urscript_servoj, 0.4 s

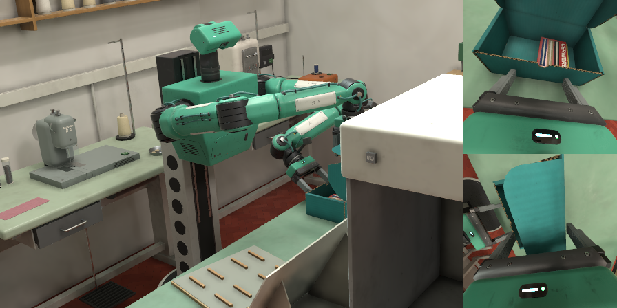R joints 105 13 -96 70 104 -92 -32, 676 -20 987, 0 1 -100, 100 -2 0, 110. L joints 91 14 -109 121 29 -93 114, 549 -18 846, 81 -2 -58, -2 -100 1, 100. Torso joints 517. Base. Camera 1647 -1607 1650, -65 69 -32, 74 66 -8
servoj([1.8296, 0.2239, -1.6715, 1.2203, 1.8212, -1.6114, -0.5642]) # right
rq_move(0) # right
servoj([1.5948, 0.2451, -1.9098, 2.1041, 0.5121, -1.6159, 1.9825]) # left
rq_move(22) # left
set_torso([0.517])
set_base([0.000, 0.000, 0.0000])

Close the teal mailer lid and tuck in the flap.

servoj([1.8188, 0.2993, -1.6854, 1.4609, 1.8092, -1.5513, -0.4086]) # right
servoj([1.5935, 0.2453, -1.9111, 2.1030, 0.5103, -1.6147, 1.9830]) # left
set_base([0.000, 0.000, -0.0001])
